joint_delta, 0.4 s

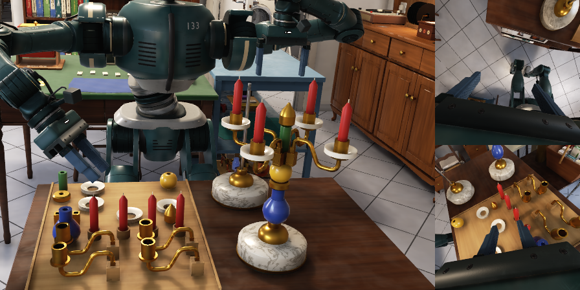R joints 94 45 -100 69 -47 56 -60, 612 -191 132, 23 67 -71, 94 -33 0, 40. L joints 136 77 -99 135 -56 108 -117, 260 282 252, 0 0 -100, 0 -100 0, 110. Torso joints 320. Base. Camera 1524 -162 543, -91 21 -36, 19 98 7

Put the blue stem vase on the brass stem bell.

R498510506386491539496500 B500500500
